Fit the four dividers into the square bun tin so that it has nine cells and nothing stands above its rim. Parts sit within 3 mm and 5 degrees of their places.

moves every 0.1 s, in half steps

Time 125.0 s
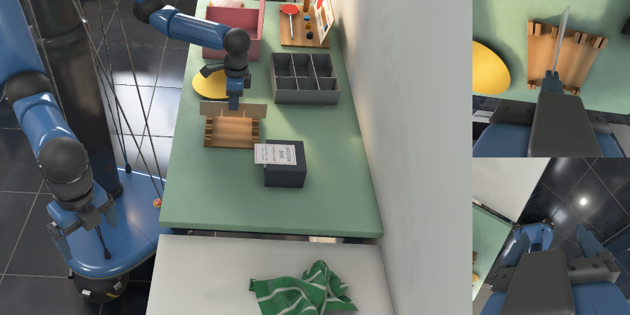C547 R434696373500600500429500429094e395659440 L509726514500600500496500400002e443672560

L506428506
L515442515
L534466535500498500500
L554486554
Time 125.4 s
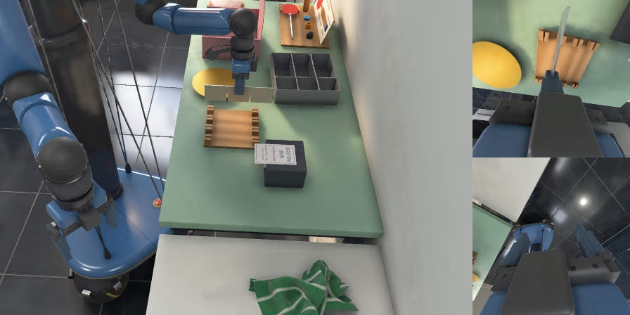C547 R434696373500600500429500429094e395659440 L512716518500600499497499400002e445672559

L571496571500498498500
L580500581502498496500
L586500584502498496500
L586500586
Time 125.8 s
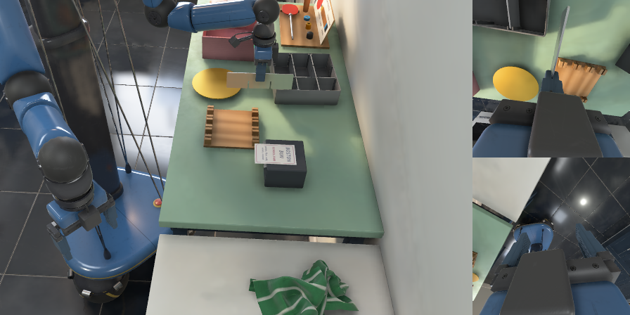C547 R434696373500600500429500429094e395659440 L531716537502600499498499400002e452672556

L586500588502498496500
L586500586502496496500
L586500586
L586500586500498496500
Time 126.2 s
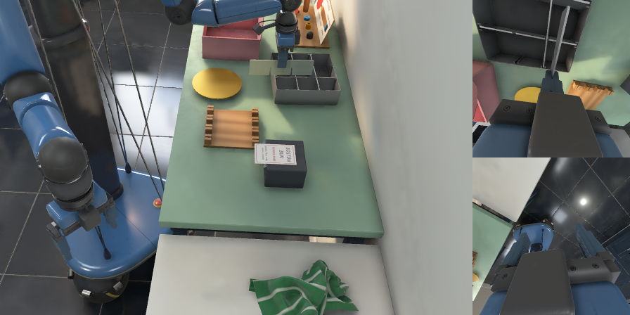C547 R434696373500600500429500429094e395659440 L548716553503600500500500400002e467670557

L586500584
L582500580502498496500
L569504569
L554506554502498498500
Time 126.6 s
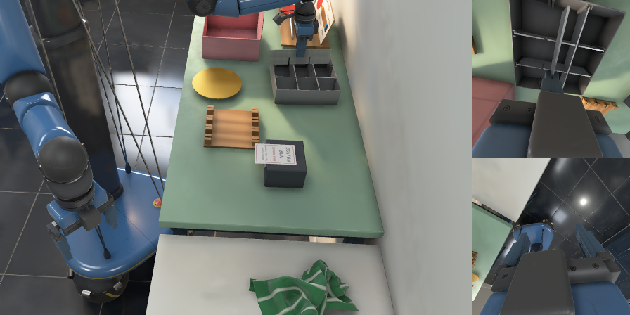C547 R434696373500600500429500429094e395659440 L566717572505600500501500400002e483665562

L536506536
L521504521
L510502510500500498500
hold
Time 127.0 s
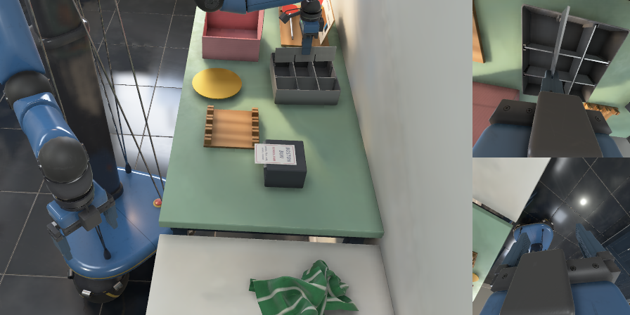C547 R434696373500600500429500429094e395659440 L571718576506600500502500400002e488662564

hold
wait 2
L500500500
L498504500
L498508500
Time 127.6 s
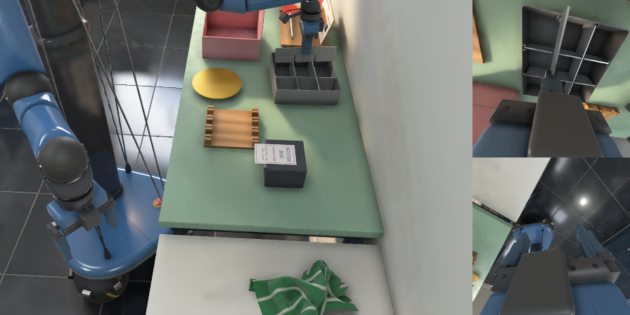C547 R434696373500600500429500429094e395659440 L571718576506600500502500400002e488662564

L498510500
L498510500
L494508498
L494506498
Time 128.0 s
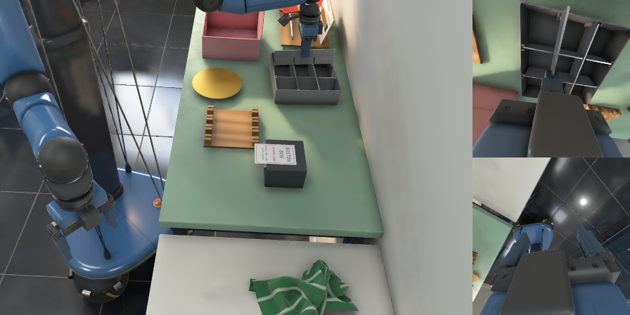C547 R434696373500600500429500429094e395659440 L570720576506600500502500400002e487662564

L498506500500500504500
L500510500500500508500
L500510500500500510500
L500510500
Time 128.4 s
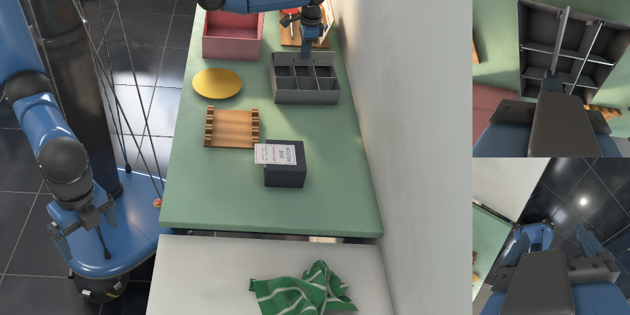C547 R434696373500600500429500429094e395659440 L570722576501600500502500400002e490661564

L500508500
L500506500
hold
hold
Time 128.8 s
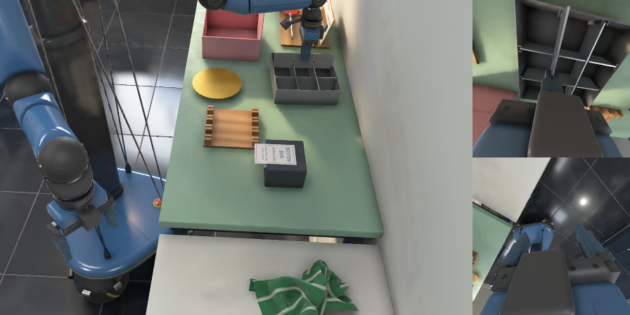C547 R434696373500600500429500429094e395659440 L570724576501600500502500400002e491661564

L500498502500500502500
hold
hold
L498512500
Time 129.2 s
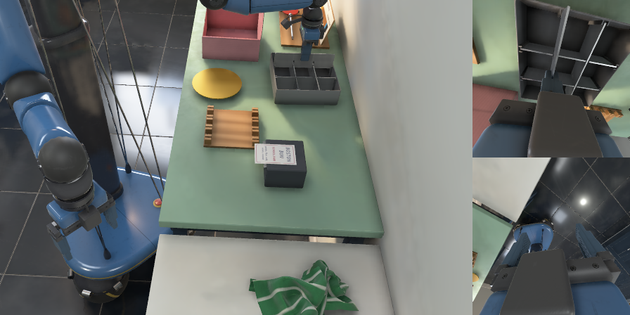C547 R434696373500600500429500429094e395659440 L571724576500600500502500400002e492660564

L498524500
L500534500
L500538500
L500534500
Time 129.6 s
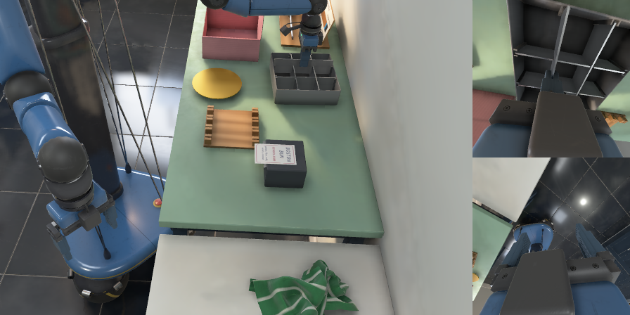C547 R434696373500600500429500429094e395659440 L570730576500600500502500400002e493660564

L500528500
L500518502
L500510502
hold
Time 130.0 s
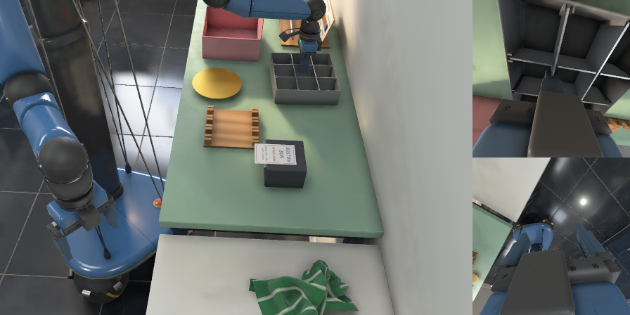C547 R434696373500600500429500429094e395659440 L571736576500600500502500400002e494659564

L498500500500500500515
hold
hold
hold
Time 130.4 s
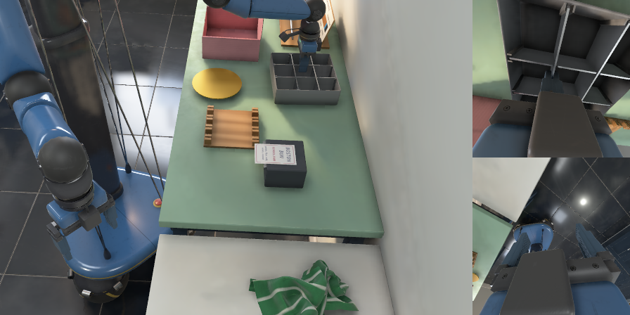C547 R434696373500600500429500429094e395659440 L570736576500600500502500400009e494659564

hold
hold
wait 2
L500486500500500500533
L500470500
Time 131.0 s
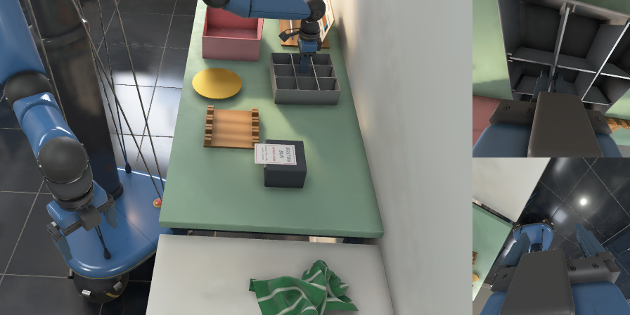C547 R434696373500600500429500429094e395659440 L570735576500600500502500400017e493659564

L498446500
L492426498
L472416495
L452418492
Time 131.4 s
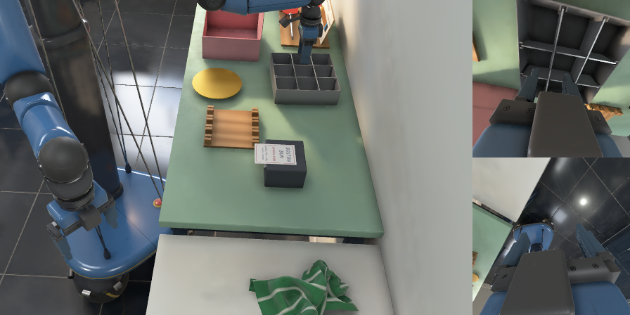C547 R434696373500600500429500429094e395659440 L568720576500600500502500400050e489662564

L432436491
L417456490
L423478489
L440494491
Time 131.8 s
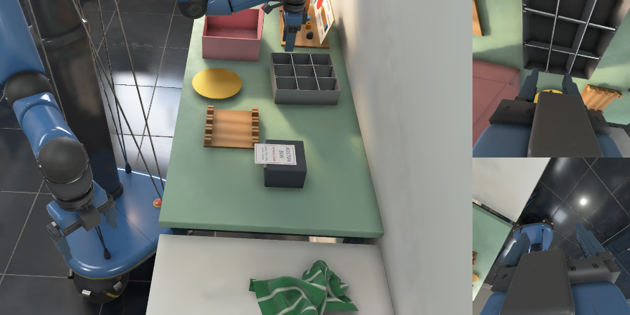C547 R434696373500600500429500429094e395659440 L554710574500600500502500400050e475668562

L458500494
L474502495
L488502499
L498500500
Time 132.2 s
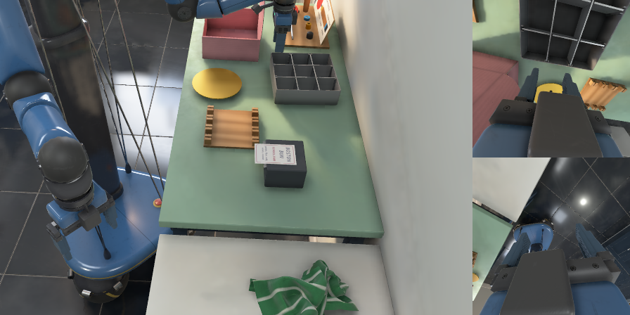C547 R434696373500600500429500429094e395659440 L546710573500600500502500400050e469669561

hold
hold
hold
hold
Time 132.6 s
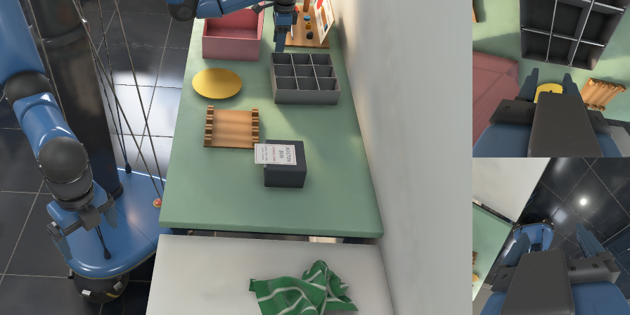C547 R434696373500600500429500429094e395659440 L546710573500600500502500400050e469669561

hold
hold
hold
hold
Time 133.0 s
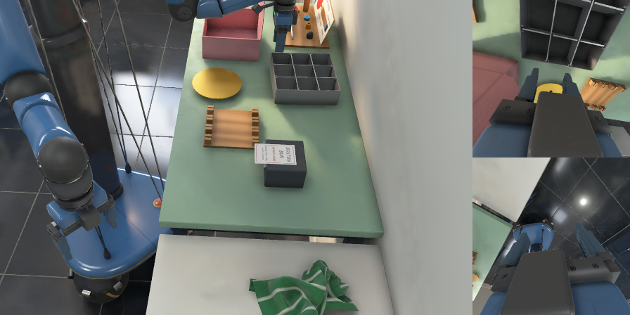C547 R434696373500600500429500429094e395659440 L546710573500600500502500400050e469669561

done
